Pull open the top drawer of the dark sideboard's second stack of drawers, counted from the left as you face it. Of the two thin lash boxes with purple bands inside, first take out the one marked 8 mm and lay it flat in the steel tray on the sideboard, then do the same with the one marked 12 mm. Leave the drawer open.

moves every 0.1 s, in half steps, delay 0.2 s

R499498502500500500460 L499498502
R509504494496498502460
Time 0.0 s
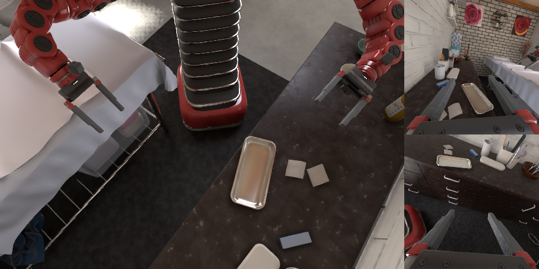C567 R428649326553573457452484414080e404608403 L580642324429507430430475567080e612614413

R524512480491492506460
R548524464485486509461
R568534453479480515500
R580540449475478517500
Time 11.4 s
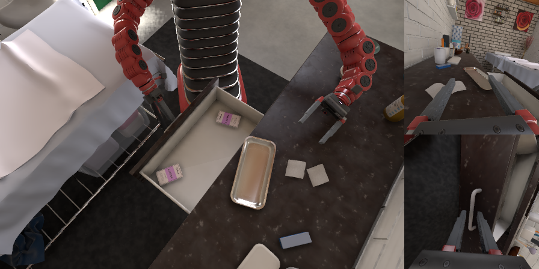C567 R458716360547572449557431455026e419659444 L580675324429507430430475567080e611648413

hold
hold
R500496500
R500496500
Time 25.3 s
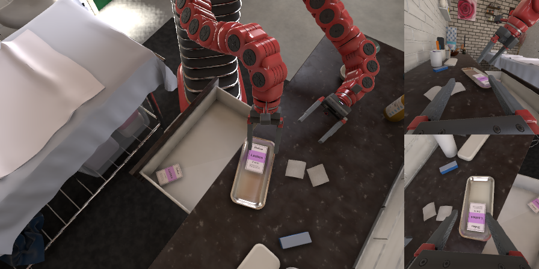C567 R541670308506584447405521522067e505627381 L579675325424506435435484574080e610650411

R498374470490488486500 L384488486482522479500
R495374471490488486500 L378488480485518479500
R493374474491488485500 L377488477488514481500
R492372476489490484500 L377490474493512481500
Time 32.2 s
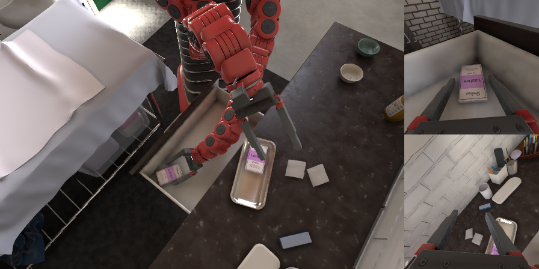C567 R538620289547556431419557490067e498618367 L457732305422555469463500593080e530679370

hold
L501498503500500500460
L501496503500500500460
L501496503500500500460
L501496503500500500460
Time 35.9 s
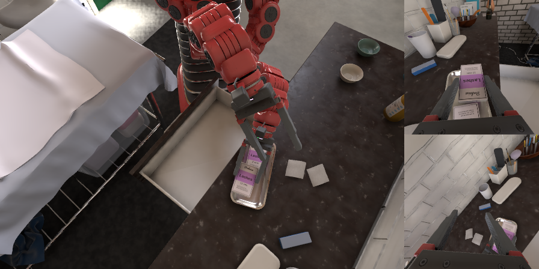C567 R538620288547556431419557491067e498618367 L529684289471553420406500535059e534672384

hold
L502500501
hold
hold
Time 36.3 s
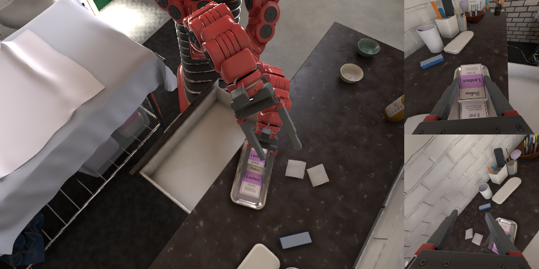C567 R538620289547556431419557490067e498618367 L533685289476555420404500529059e534672384

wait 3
L498496503
L496496502
hold
hold
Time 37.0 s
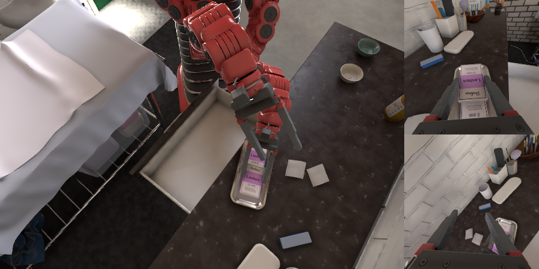C567 R538620288547556431419557490067e498618367 L533685289476555420404500529059e534672384

hold
L497508489
L497518479
L497526479
L499530490
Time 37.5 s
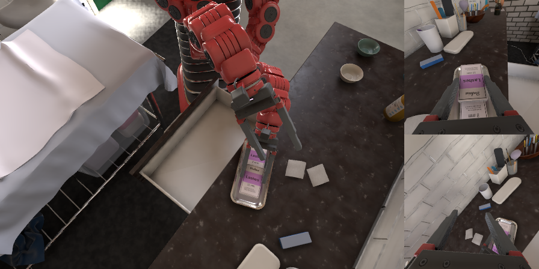C567 R538620289547556431419557490067e498618367 L532686288476555420404500529059e534672383

L498532499
L502526501
L499516502
hold
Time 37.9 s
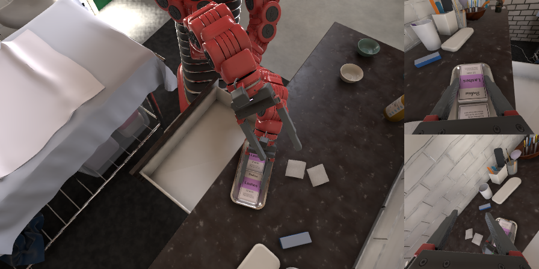C567 R538620288547556431419557491067e498618367 L532691285476556420404500529059e536674383

hold
hold
L499498502500500500510
L499498502500500500508
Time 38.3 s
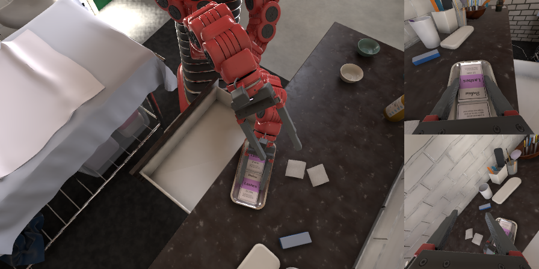C567 R538620289547556431419557490067e498618367 L532694285476555420404500529059e536676384

hold
hold
hold
hold
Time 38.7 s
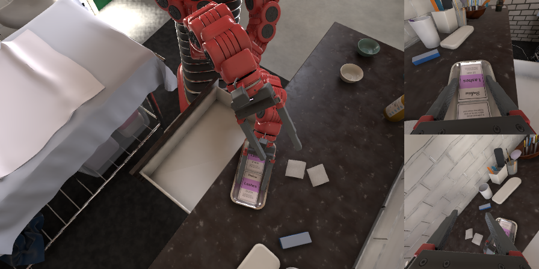C567 R538620288547556431419557490067e498618367 L532694285476555420404500529069e536676384

L501486506
L505468515
L506444532
L507426552
L505414567
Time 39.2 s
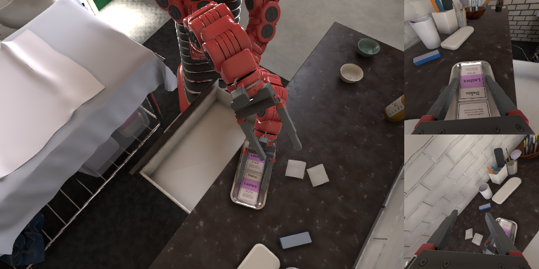C567 R538620288547556431419557491067e498618367 L532692286476555420404500529067e535675384

L504410576
L501420569
L501438555e477456509
L499460535e482460503
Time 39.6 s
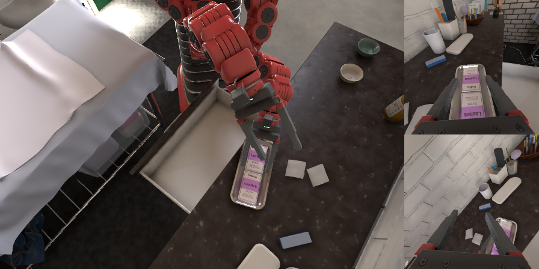C567 R538620289547556432419557490067e498618367 L534677298476554420404500529067e530669387

L500480519e489474503
R499498502
hold
L499498502
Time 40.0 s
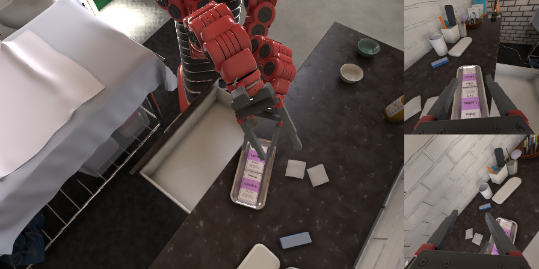C567 R538620289547556432419557490067e498618367 L534668305476555420404500529067e526662389

hold
hold
hold
hold
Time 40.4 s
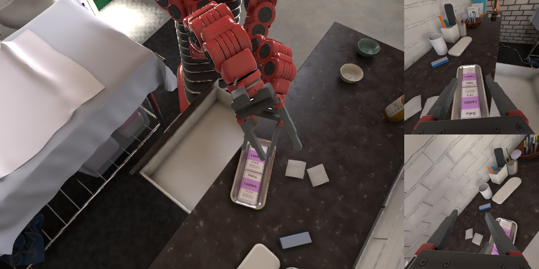C567 R538620288547556431419557490067e498618367 L534668305476555420404500529067e526661389

hold
hold
hold
hold
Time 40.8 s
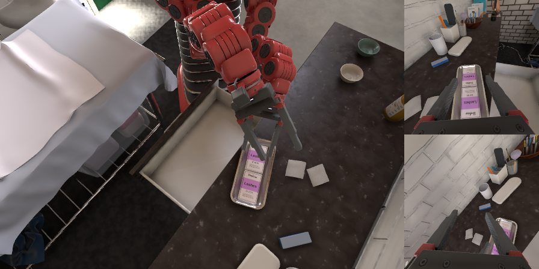C567 R538620288547556431419557491067e498618367 L534668305476555420404500529067e526661389

done
